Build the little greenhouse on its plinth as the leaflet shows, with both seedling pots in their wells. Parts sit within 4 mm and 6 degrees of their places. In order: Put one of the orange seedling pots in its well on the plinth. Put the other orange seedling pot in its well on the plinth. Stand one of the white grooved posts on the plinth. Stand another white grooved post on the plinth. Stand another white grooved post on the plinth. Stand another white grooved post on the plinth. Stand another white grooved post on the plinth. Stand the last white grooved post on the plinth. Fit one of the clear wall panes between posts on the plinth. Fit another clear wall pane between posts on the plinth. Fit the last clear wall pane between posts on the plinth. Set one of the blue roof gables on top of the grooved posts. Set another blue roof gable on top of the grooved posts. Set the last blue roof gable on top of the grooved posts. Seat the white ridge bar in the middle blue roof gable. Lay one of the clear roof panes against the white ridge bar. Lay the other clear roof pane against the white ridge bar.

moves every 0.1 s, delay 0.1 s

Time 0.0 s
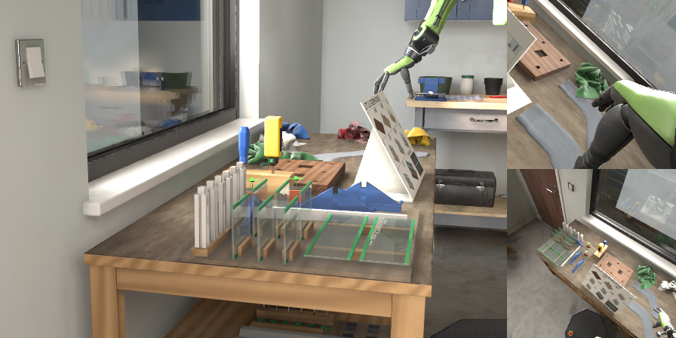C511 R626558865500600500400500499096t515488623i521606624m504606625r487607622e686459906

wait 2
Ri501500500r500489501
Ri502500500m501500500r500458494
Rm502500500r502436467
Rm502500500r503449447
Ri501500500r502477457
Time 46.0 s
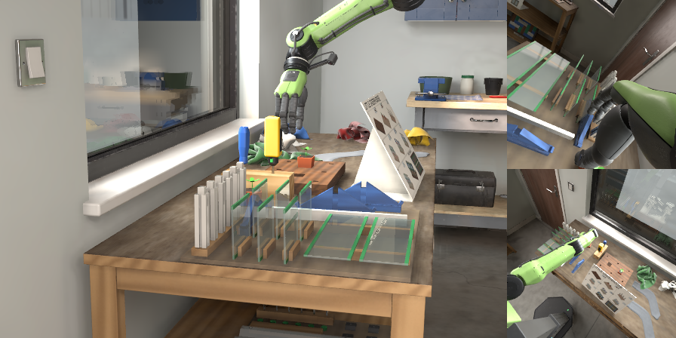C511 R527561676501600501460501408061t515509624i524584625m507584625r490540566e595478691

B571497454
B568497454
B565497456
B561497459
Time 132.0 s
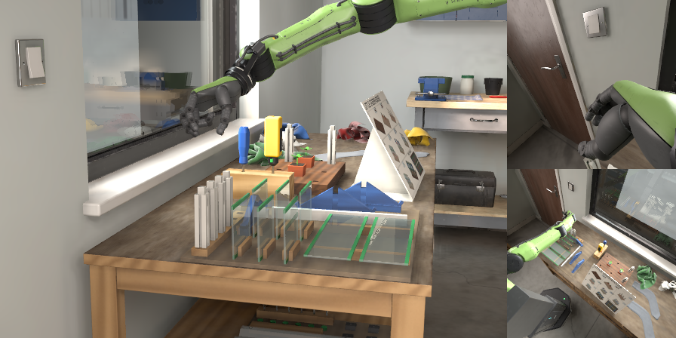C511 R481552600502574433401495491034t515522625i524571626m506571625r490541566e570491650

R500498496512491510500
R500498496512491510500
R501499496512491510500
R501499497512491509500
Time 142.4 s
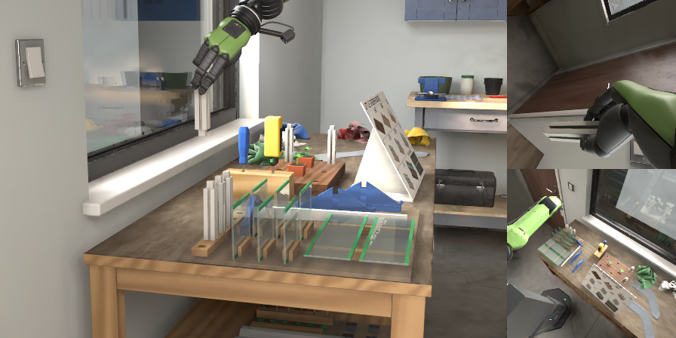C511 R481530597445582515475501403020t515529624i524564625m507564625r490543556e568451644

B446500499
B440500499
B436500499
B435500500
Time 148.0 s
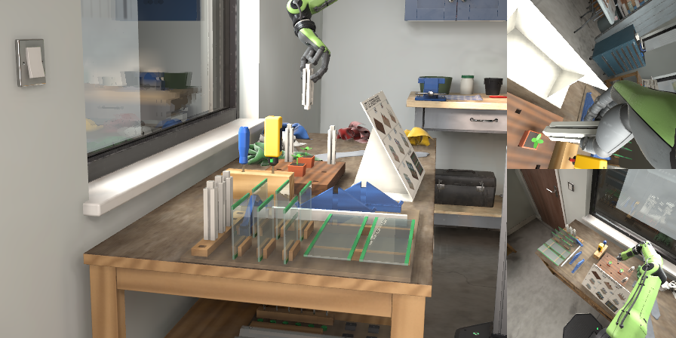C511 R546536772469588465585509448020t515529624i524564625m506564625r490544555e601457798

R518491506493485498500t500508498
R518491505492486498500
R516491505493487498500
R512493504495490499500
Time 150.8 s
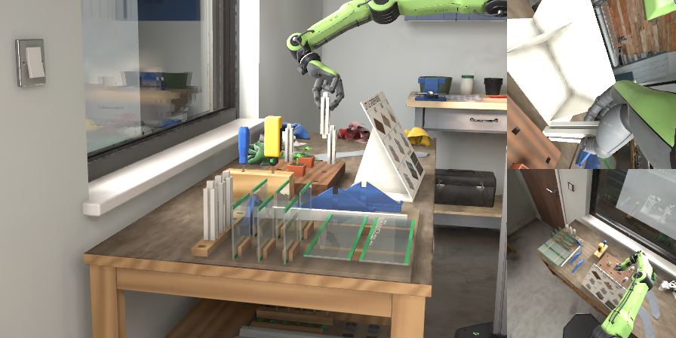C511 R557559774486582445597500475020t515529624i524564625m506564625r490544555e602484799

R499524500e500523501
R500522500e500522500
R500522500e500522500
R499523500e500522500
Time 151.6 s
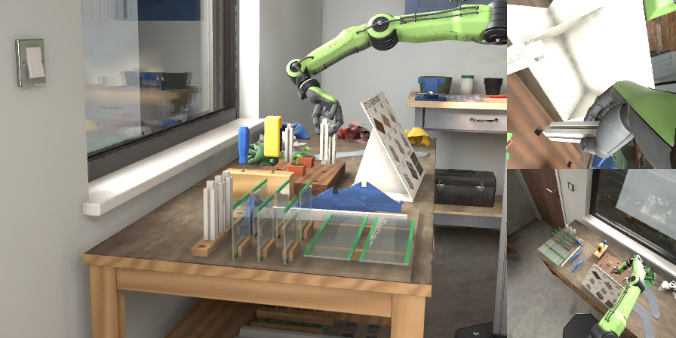C511 R557580775486582445597499475020t515529624i524564625m506564625r490544555e602507799

R500508500e500511500
Re500504500
hold
hold
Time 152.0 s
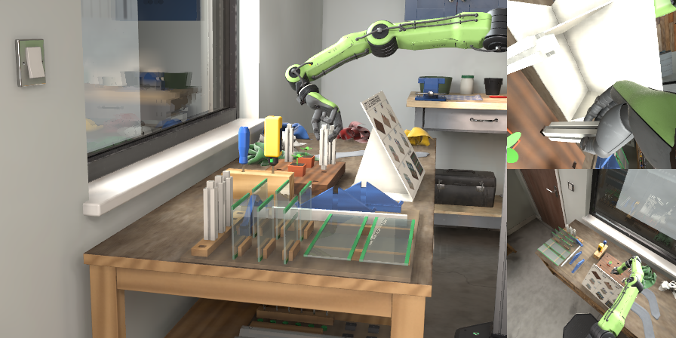C511 R557582775487582445597499475020t515529624i524564625m506564625r490544555e602509799

hold
hold
R501501499499499501500
R502502499
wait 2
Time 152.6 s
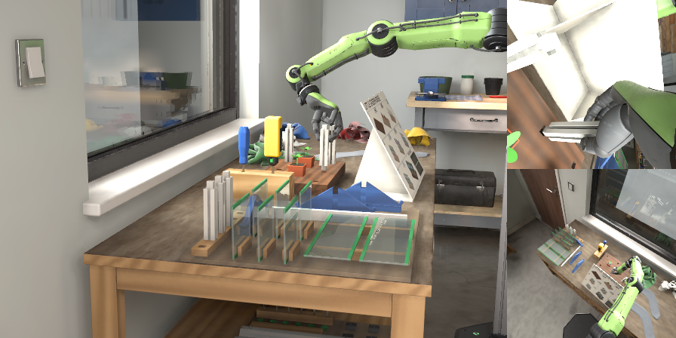C511 R557582774486582444597500476020t515529624i524564625m506564625r490544555e602509799

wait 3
R500501500m500495498
R500503500e500504500
R501504500e500506500
R500504500e500505500
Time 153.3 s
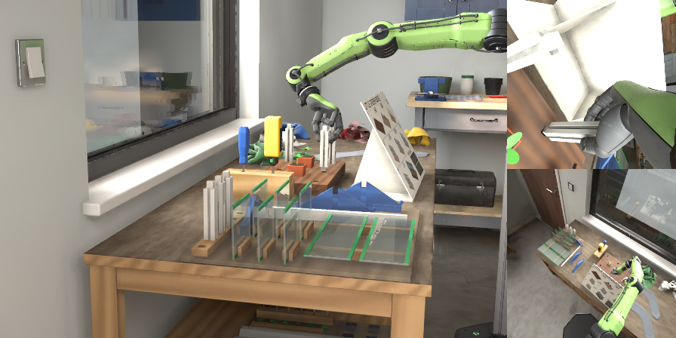C511 R558583774487582444597500476020t515529624i524563625m506563625r490544555e602511799

R500503499e500504500
R500504499e500505500
R501504500e500506500
R501504500e500506500
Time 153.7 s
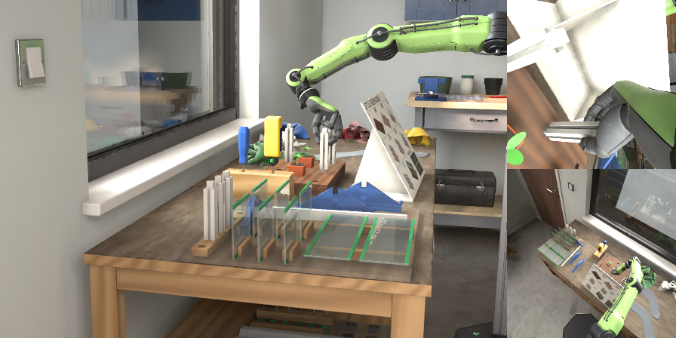C511 R558585774486582444597500476020t515529624i524563625m506563625r490544555e602512799

R500504500e500505500
R500504500e500505500
R500503500e500504500
R501502500e500504500
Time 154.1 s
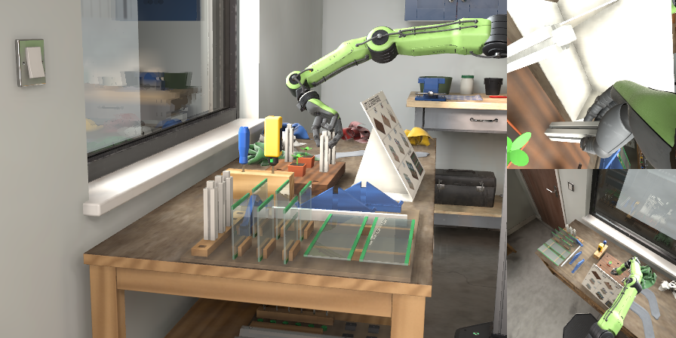C511 R557587774486582444597500476020t515529624i524563625m506563625r490544555e602514799

R501502500e500503500
Re500502500
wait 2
Rt501506499i500496499m500497499
Rt500502500i500499500m500499500
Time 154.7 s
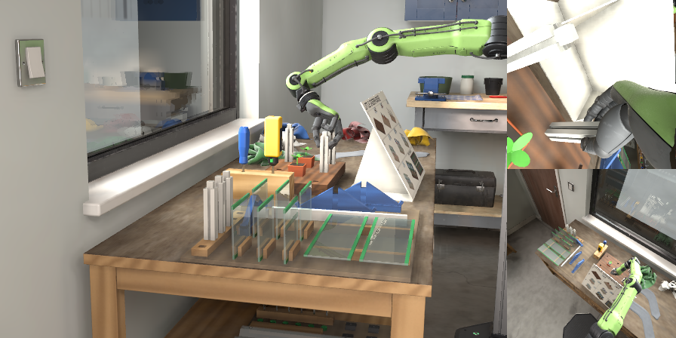C511 R558587774487581444597500476020t514529624i523563625m506563625r490544555e602515799

Rt500499500i500501500m500501500
Rt500498500i500503500m500502500
Rt500497500i500504500m500504500
Rt500496500i500505500m500505500
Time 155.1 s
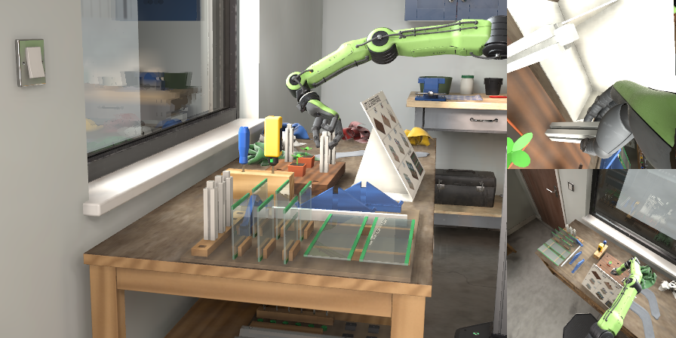C511 R557588774486582444597500476024t514527624i524565625m506565625r490544555e602515799

Rt501496500i500505500m500505500r500498505
Rr500499505
Rm500502500r500499505
Rr500499503
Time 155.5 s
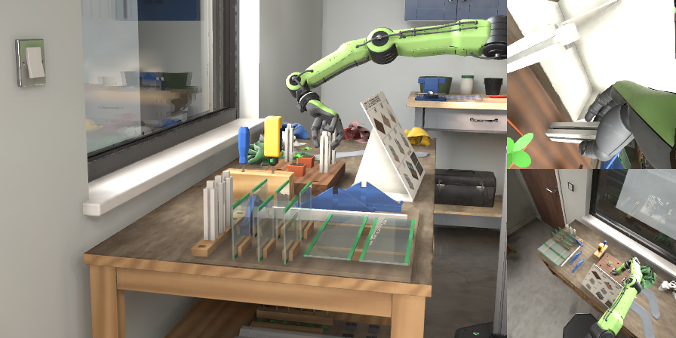C511 R558588774487582444597500476033t515523624i524571625m506570625r490542560e602515799

Rr500499504
hold
R500501499r500499504
Rr500499505
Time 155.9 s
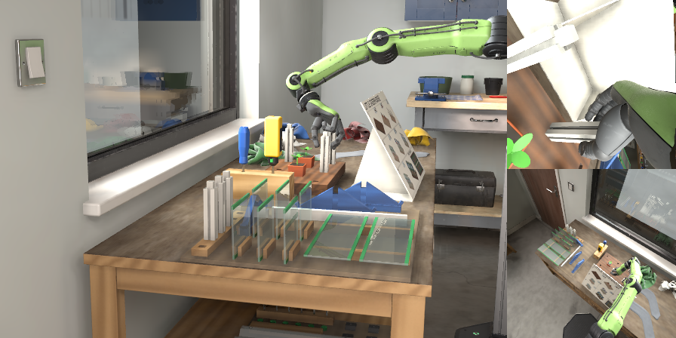C511 R558587774487581444597500476034t515522624i524571625m506571625r490541563e602515799

Rr500499506
R500501500500500500500r500500506
R500499499
R500494499e500492500
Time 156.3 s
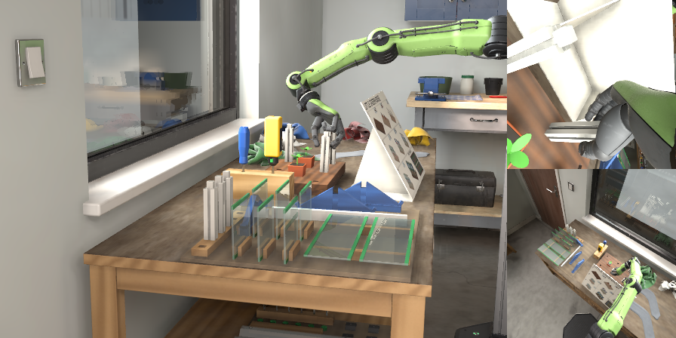C511 R558587775487581443597499476034t515522624i524571625m506571625r490540567e602514799

R500488499e500486500
R501481500r500500498e500482500
R501475500r500500497e500478500
R501471500r500500497e500477499
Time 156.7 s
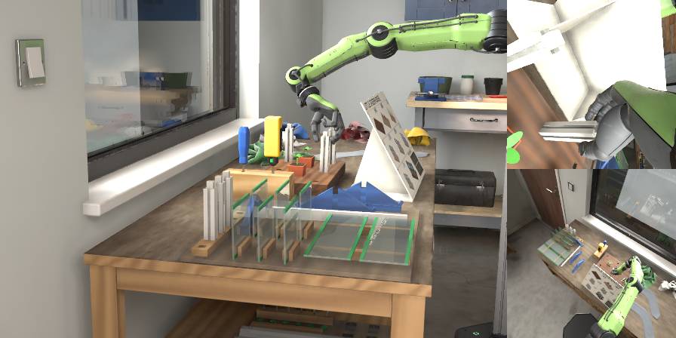C511 R557582774487581444597499476034t515522624i524571625m506571625r490540569e602509799

R500472500e500477499
R501475500r500500499e500478500
R502477499e500478500
R502478499e500478500
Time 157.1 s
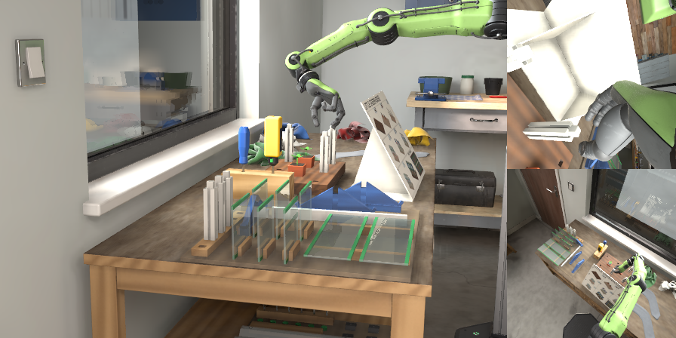C511 R557569774487581443597499477034t515522624i524571625m506571625r490540566e602496799

R501476500e500478500
R501476500e500478500
R501476500e500478500
R502478500e500478500
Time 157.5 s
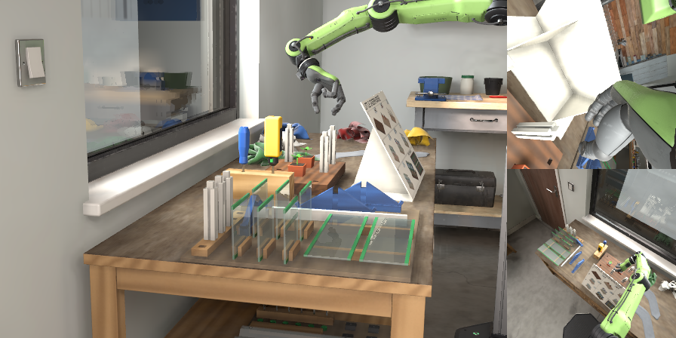C511 R557560774487581443597499477034t515522624i524571625m506571625r490540566e602489799

R502478500e500478500
R501477500e500478500
R501476500e500478500
R501476499e500478500
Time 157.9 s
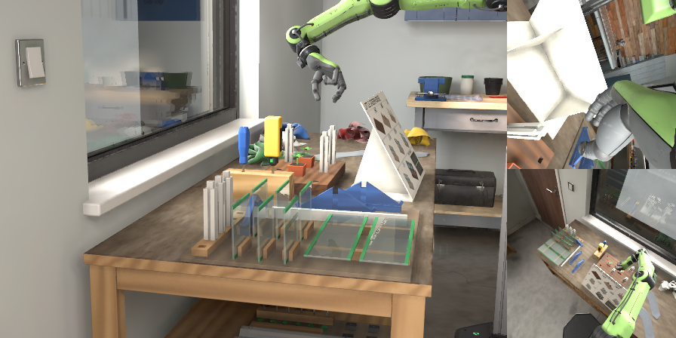C511 R557551774487581443597499477034t515522624i524571625m506571625r490540566e602479799

R501479499e500478500
R501483500500500501500e501479501
R501489500e501486501
hold
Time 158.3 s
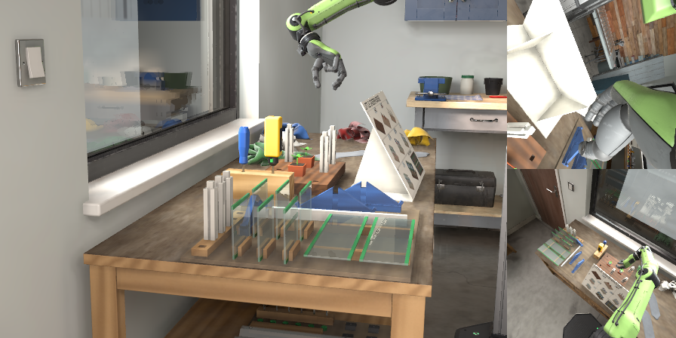C511 R558541774487581443597500476034t515522624i524571625m506571625r490540566e602468799

R500499500
hold
hold
hold
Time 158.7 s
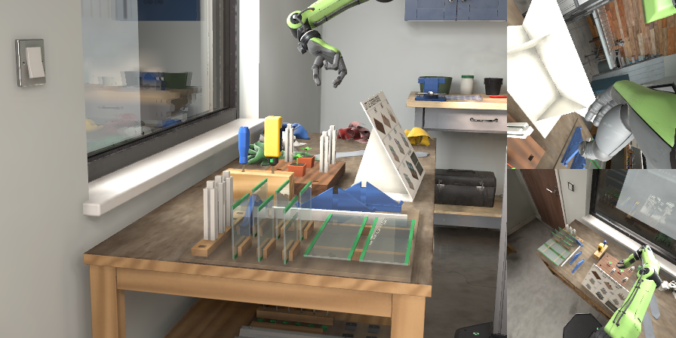C511 R557541774487581443597500477034t515522624i524571625m506571625r490540566e602468799

B501500501
B505500508
B514500522
R500500497 B524501538
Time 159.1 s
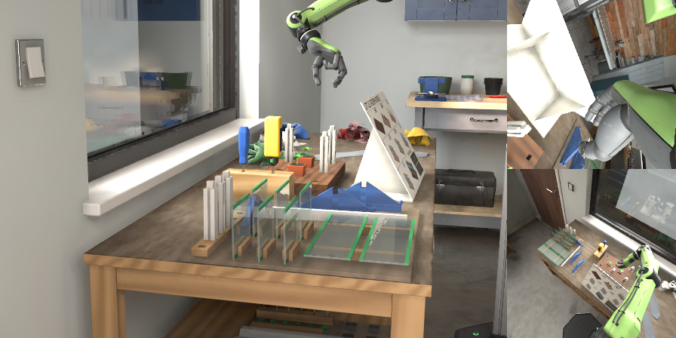C511 R557540769488581442598500479034t515522624i524571625m506571625r490540566e601468794

R499501493 B533502552
B539502562
R501499495 B544503568
B546503571
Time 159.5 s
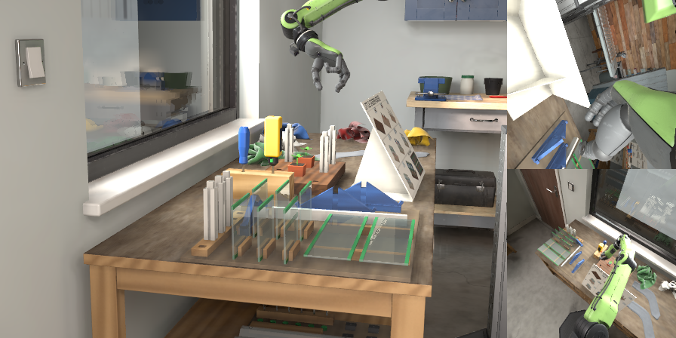C511 R556541721499581442600499497034t515522624i524571625m506571625r490540566e595468755

B546503571
B544503566
B539502560
B531502548
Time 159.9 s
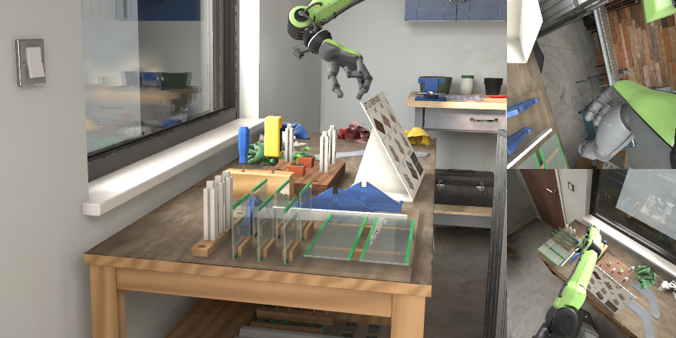C511 R564541674509581443599499515034t515522624i524571625m506571625r490540566e595468720

B523501535
R500499505 B513501519
R499499506 B506500504
R498499506 B506500495
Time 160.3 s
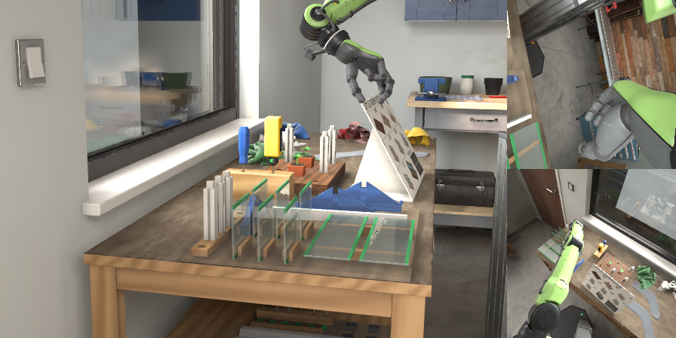C511 R571541652514582444597500524034t515522624i524571625m506571625r490540566e599468695

B514500489
B523500484
B531500478
B538499473
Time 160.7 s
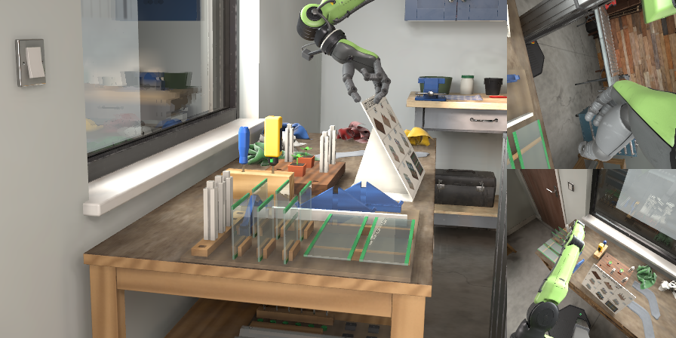C511 R568541651512581443598500519034t515522624i524571625m506571625r490540566e598468692

R500500499 B546499468
B552499464
B557498460
B562498457
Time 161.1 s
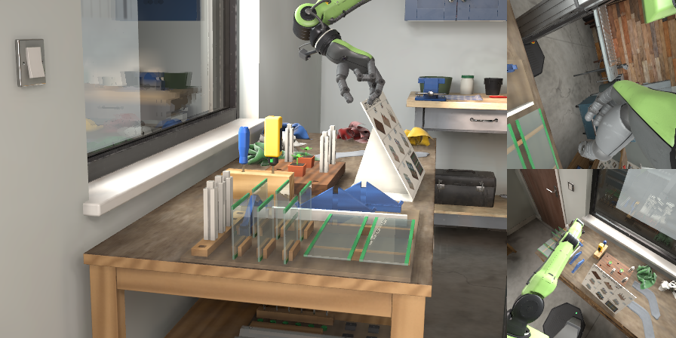C511 R562541646505581442600500509034t515522624i524571625m506571625r490540566e596468684

R500500499 B566497456
B568497453
B570497452
B572497453
